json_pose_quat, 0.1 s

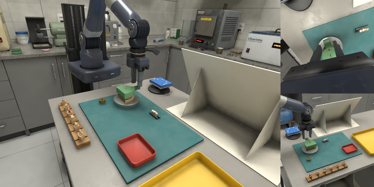R 565 -26 100, 0 0 -100, 99 -13 0, 40. Camera 1068 -458 375, -66 60 -45, 65 75 5
{"arm": {"position": [0.565, -0.026, 0.100], "rotation": [0.002, 0.751, 0.660, 0.001], "gripper": 0.040}}

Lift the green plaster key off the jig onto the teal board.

{"arm": {"position": [0.565, -0.028, 0.081]}}
